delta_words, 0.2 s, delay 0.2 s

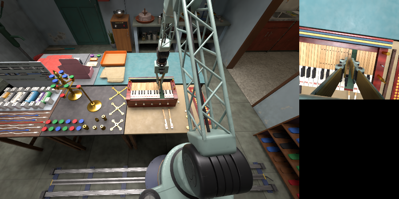R 100 816 797, 0 100 0, 100 0 2, 11. Base. Camera 1000, 0 81 59, 100 0 0

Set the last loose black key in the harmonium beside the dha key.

R left 1 down 9 close 11 B500500500
